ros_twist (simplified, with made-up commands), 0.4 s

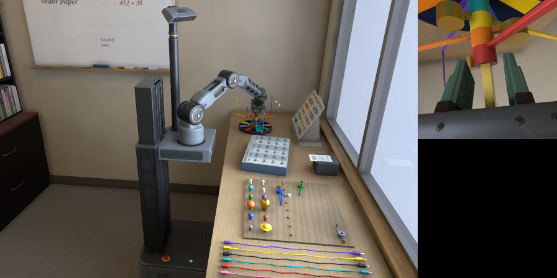R 428 558 143, -9 62 -78, -99 -13 1, 37. Base. Camera 359 -1688 896, -11 91 -40, 99 12 1

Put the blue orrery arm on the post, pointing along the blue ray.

twist: {linear: {x: 0.012, y: -0.101, z: 0.126}, angular: {x: -0.02, y: 0.00, z: 0.00}}
gripper: {position: 0.044}
cmd_vel: {linear: {x: 0.000, y: 0.000}, angular: {z: 0.000}}
